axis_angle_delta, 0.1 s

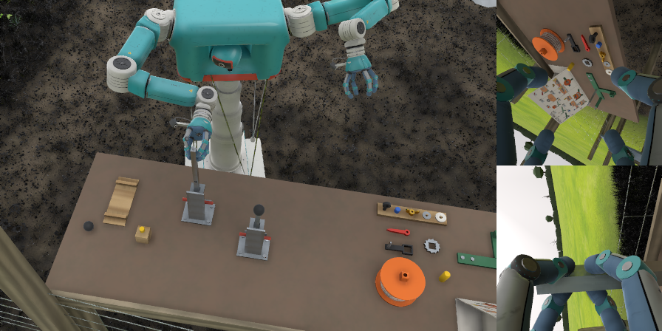R 633 -156 1185, 97 -23 -10, 10 71 -69, 19, tips 0 -15 122, 15 0 122, 0 18 123, -17 0 122. L 405 431 1192, 68 19 -70, -68 -17 -71, 74, tips 0 44 123, 43 0 123, 0 -43 123, -43 0 123. Base. Camera 1534 -139 2458, -55 10 -83, 9 99 5

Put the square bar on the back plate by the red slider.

right position: 0.2 0.1 -2.3; rotation: -0.05 1.00 -0.02 0.5; gripper: 0.4; thumb: -0.1 2.2 -1.4; index: -3.8 0.5 -3.7; middle: -0.2 -4.2 -4.6; ring: 3.9 0.5 -3.3
left position: 0.0 0.0 0.0; gripper: 7.4; thumb: 0.0 0.0 0.0; index: 0.0 0.0 0.0; middle: 0.0 0.0 0.0; ring: 0.0 0.0 0.0
base: 0.0 0.0 0.0
